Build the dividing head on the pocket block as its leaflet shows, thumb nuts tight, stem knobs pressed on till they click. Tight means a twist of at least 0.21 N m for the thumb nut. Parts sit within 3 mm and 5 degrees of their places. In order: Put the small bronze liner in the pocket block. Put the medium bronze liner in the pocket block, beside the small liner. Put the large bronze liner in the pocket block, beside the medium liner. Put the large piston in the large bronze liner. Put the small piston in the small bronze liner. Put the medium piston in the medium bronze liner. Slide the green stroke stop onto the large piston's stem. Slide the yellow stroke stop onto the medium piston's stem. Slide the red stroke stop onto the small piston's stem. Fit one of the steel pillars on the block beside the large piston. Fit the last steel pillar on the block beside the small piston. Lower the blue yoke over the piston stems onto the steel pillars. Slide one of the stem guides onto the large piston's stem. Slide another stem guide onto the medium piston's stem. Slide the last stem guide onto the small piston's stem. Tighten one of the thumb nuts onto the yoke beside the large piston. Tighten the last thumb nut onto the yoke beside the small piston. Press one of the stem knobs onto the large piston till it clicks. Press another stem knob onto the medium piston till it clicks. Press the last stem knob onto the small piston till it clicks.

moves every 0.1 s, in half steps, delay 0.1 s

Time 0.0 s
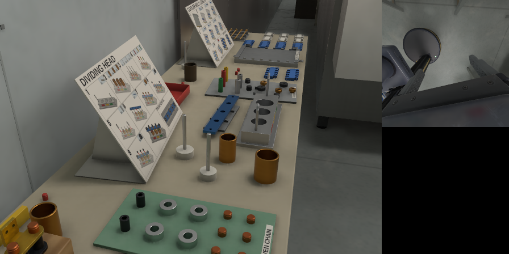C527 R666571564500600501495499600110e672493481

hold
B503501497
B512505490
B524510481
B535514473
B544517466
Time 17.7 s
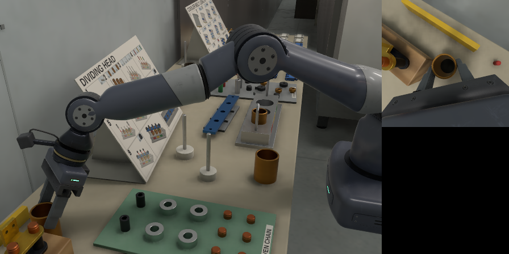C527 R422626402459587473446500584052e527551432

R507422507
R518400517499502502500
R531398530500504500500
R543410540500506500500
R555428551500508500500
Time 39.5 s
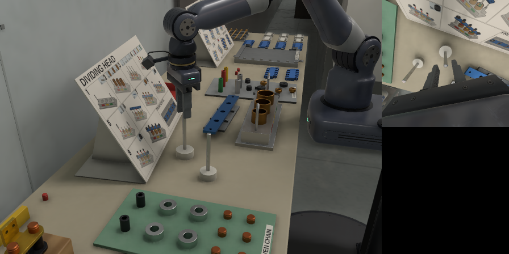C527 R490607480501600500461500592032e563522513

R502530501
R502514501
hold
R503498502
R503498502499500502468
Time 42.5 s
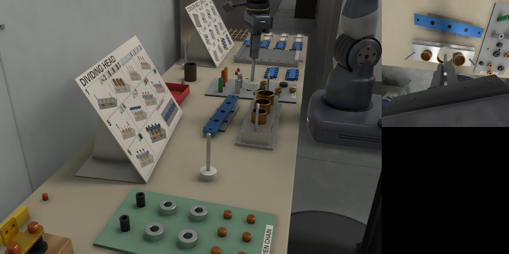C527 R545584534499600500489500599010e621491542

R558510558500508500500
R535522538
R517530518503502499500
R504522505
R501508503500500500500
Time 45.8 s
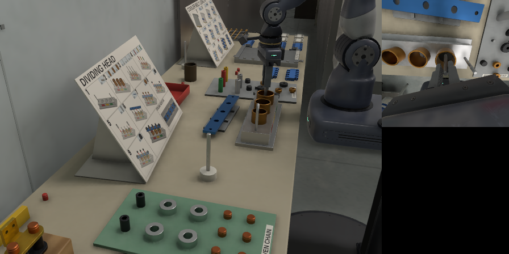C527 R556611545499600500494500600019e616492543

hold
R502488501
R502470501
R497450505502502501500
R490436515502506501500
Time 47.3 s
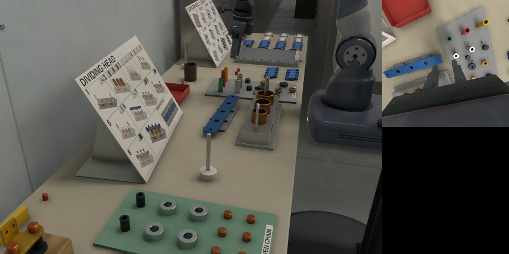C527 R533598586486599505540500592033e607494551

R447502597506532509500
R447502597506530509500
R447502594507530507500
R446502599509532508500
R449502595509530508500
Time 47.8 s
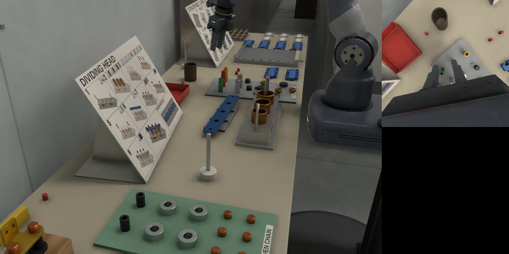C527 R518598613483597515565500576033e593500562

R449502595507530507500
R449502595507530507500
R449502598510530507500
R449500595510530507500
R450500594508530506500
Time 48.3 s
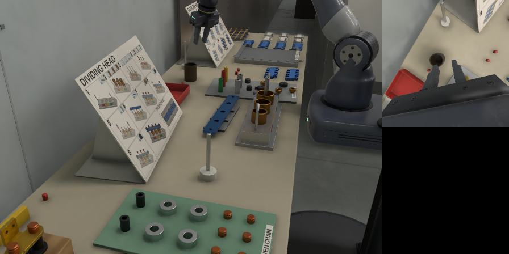C527 R504599639483595527584500555033e579511575

R450500597509532504500
R449502598511532505500
R453500589509528504500
R461500577508524503500
R472504556508518503500
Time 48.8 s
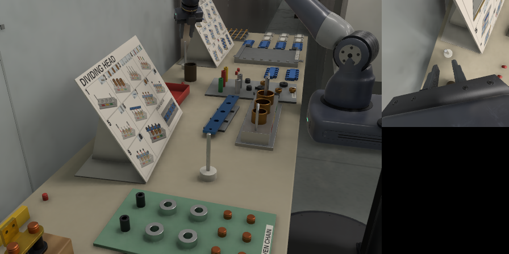C527 R490599665489592538596500529033e565533589

R487514527
R496512509503502502500
R501506503
R500500500
hold
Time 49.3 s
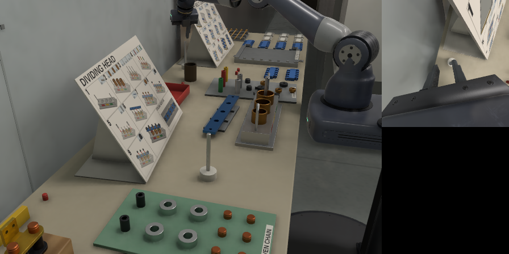C527 R488602671490591541597500523033e560545594

hold
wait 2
R502498497
hold
R504496498
hold
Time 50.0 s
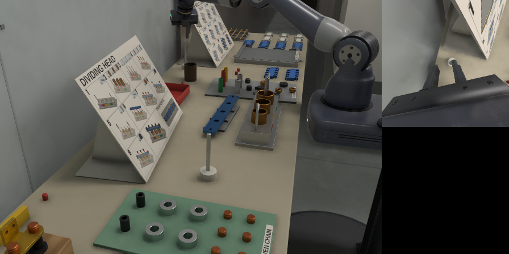C527 R487602671490591541597500523033e560545594

R503498499
R503500499
R511512505
R521524509
R517534507
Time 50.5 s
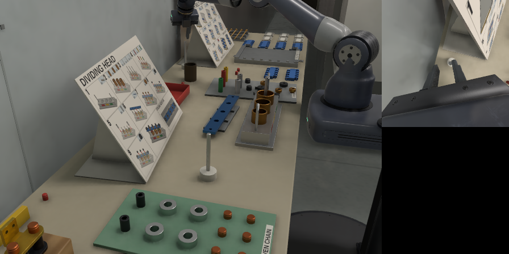C527 R488603671490591541597500523033e560544594

R506540502
R503542499
R503534499
R503518499
R501504498
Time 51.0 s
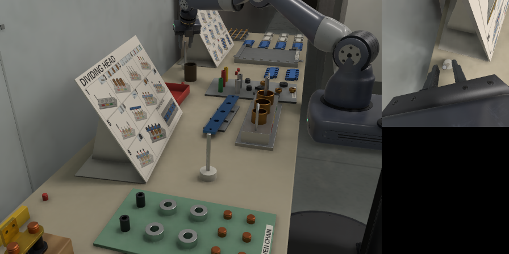C527 R490614672490591541597500523033e561545595

hold
R501498498500500500468
hold
hold
hold
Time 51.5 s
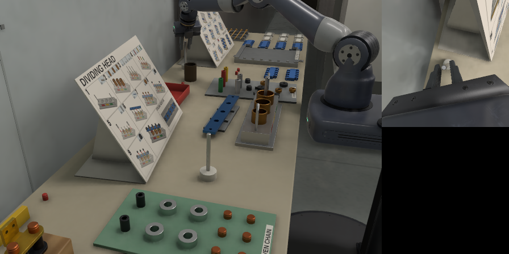C527 R490614672490591541597500523018e560545595

hold
hold
R501494498
R501478498
R502454497
R506426492500498500500
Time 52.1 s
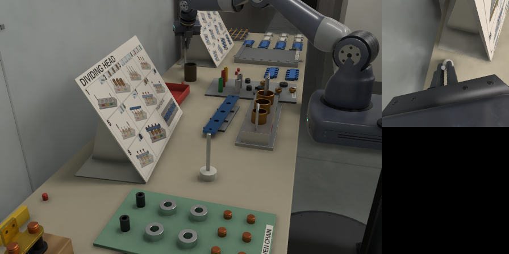C527 R490613672490591541597500523010e561545595

R508406481500496500500
R513406463500490500500
R518412445500486500500
R525432426500480500500
R530454412500476500500
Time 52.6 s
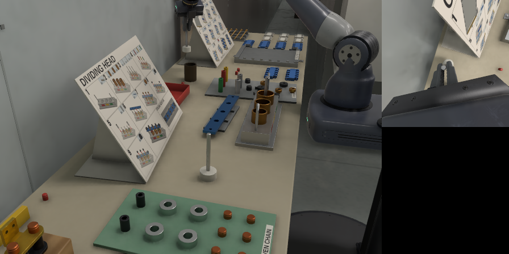C527 R493590665487590541596500530010e567530588

R534472402500474500500
R534488398498472499500
R536498399499472497500
R534498398500472500500
R534498398498472499500
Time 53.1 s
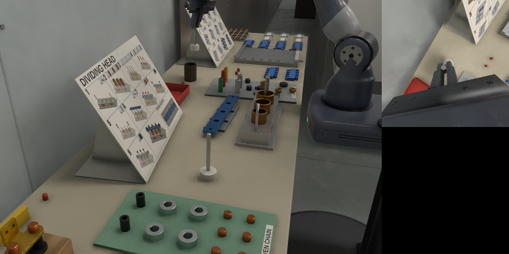C527 R501584639478590537585499553010e582508571

R534498398498472499500
R534498398500472500500
R535498401500472500500
R535500401498472499500
R534500398498472499500
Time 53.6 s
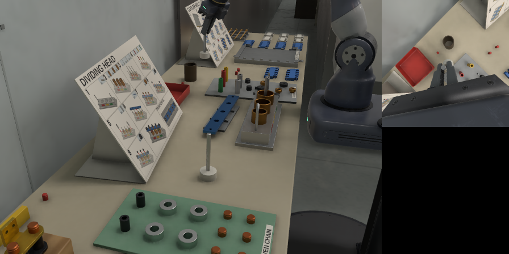C527 R510584610469590530568499573010e598497557

R534498398498472499500
R534498402500472500500
R535498401500472500500
R534498398498472499500
R533500400498472499500
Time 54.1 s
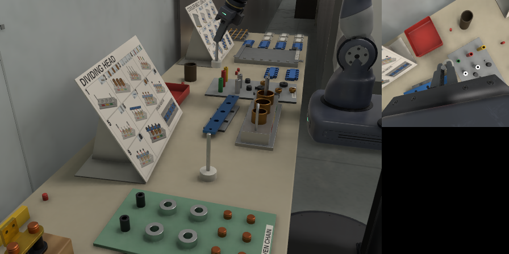C527 R520584582462590521546499589010e614492546

R533500400497472501500
R534498398499472502500
R534498398500472500500
R534498398498470499500
R534498398498470499500
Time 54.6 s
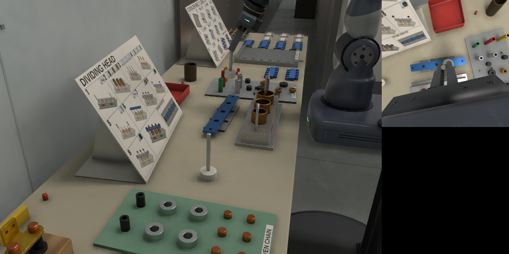C527 R529584554458590510521499598010e629491542

R533498400498472499500
R533500400498472499500
R534500398500472500500
R532498401499472502500
R530504412498474499500
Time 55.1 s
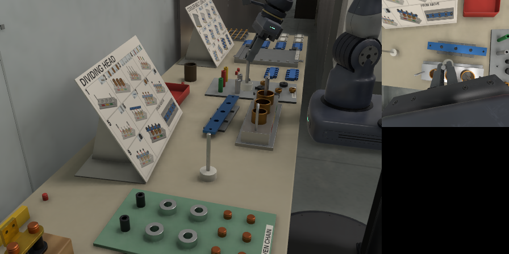C527 R539584525457590499494498600010e637492546

R523510429498480499500
R512522457498488499500
R505530482
R501520496
hold
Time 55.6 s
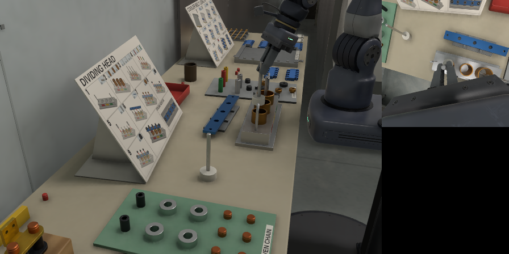C527 R544589509458590491478499598009e634492547

hold
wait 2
R498500503
hold
hold
R501498503
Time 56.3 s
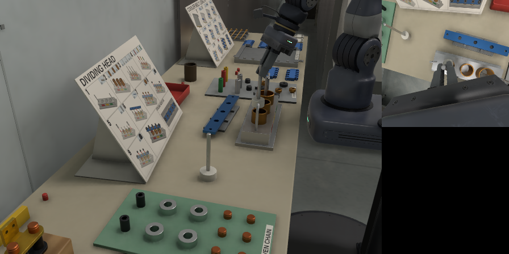C527 R544589509458590491478499598009e633492546

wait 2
R509510501501498503500
R513518502499498504500
R511518502
R506518502499500502500
R502522501
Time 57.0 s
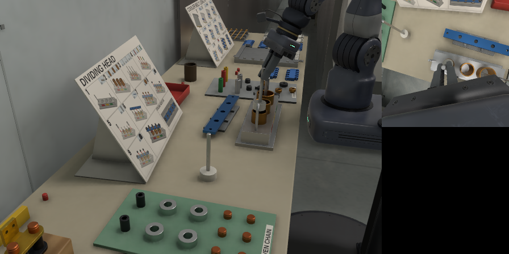C527 R546592509456589491477499597009e634492547

R499528502
R499540502
R501550503
R499550502
R499548502
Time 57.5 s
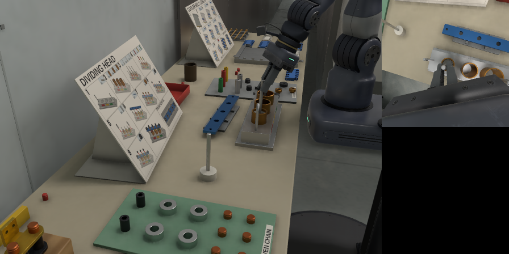C527 R546603509456589491477499597009e626491543

R501536503
R502520501
R502508501
hold
hold
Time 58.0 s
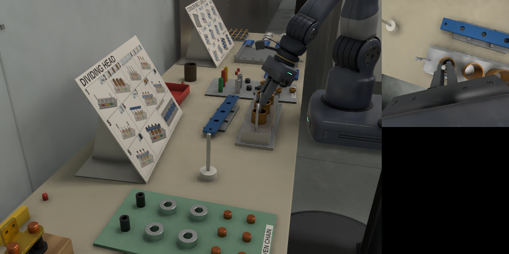C527 R546611509456589491477499597009e618492539

R501500503500500500511
hold
hold
hold
R500496500
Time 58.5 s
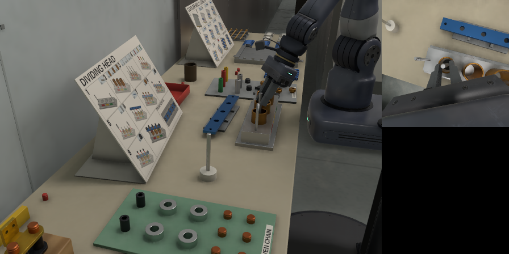C527 R546611509456589491477499597020e618492539

R500478500
R500456500
R494438494501500498500
R486434481501498496500
R467454456502496489500
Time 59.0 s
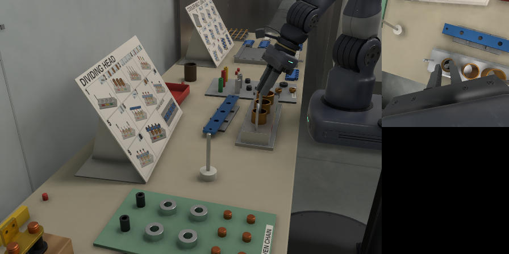C527 R545601508457590491477499597020e625491542

R452484435503494485512
R441502422505492482500
R437504417503492481500
R439504419503494481500
R439504419505494482500
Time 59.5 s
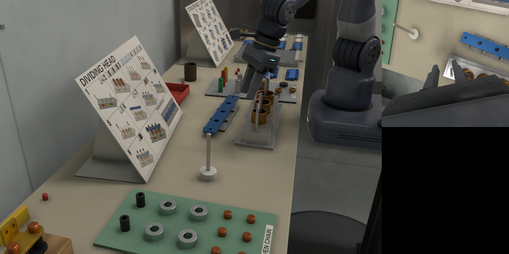C527 R531598488472596492471499596032e609493532

R439504419505492482500
R440504417505492482500
R438502416505492482500
R439502419505492482500
R443502426506494484500
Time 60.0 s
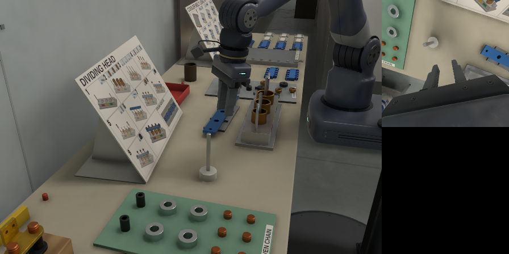C527 R514599465491600497464499593032e585506514

R453502437503494488500
R471508461501496491500
R487516484
R498510496500500500500
hold
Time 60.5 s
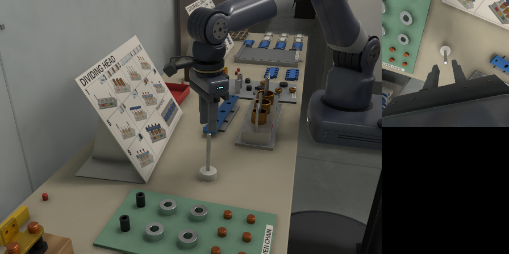C527 R505602453501600500461500592032e571521502

R502500501
hold
R502498501
hold
R502506501
R502522504
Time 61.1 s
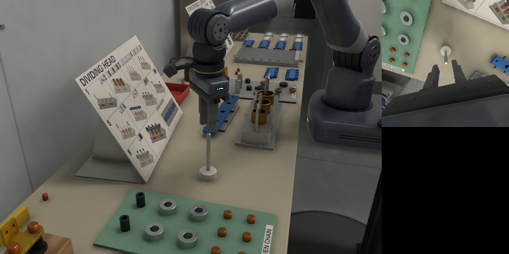C527 R505602453500600500461500592032e571522501

R502534504
R501538503
R502538501
R503534502
R502522501
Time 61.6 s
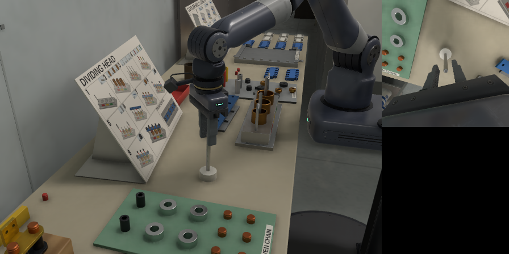C527 R505612453500600500461500592032e569524500

R502510501
hold
hold
R502496501500500500468
hold
hold
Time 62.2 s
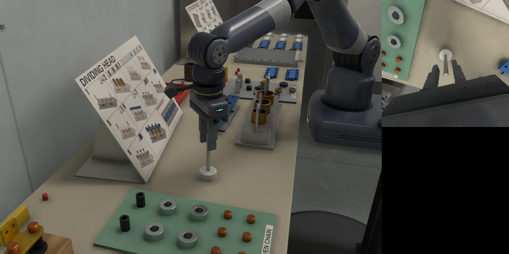C527 R505614453500600500461500592027e569525500

hold
hold
hold
R503486502
R502466504
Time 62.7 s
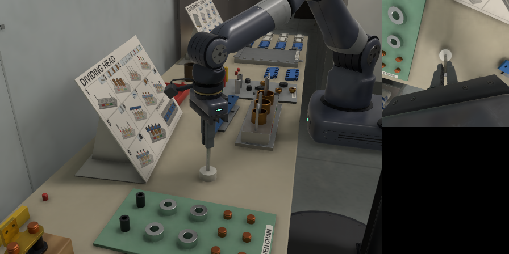C527 R505614453500600500461500592010e569525500

R504438508
R510410514
R518396527499502502500
R528404545500504500500
R538418562500504500500
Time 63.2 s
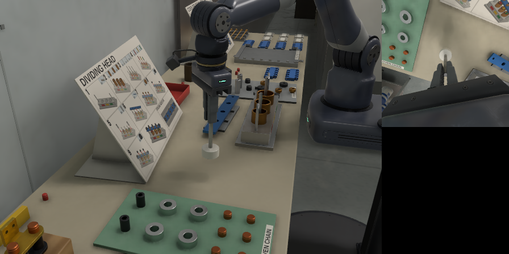C527 R507596456500600500461500592010e574517505

R547438574500504500500
R553452586500506500500
R558468594500506500500
R561478593501506498500
R559482595501508498500
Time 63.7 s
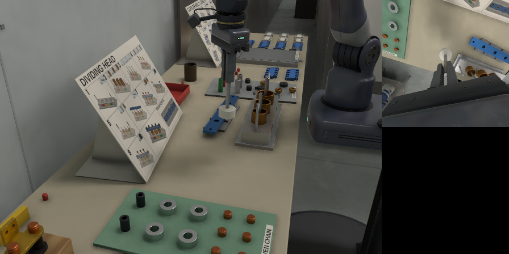C527 R519580477499600499466500594010e590501520

R559484595500508500500
R559484595502506501500
R559484595503506499500
R559484595500506500500
R559490595500506500500
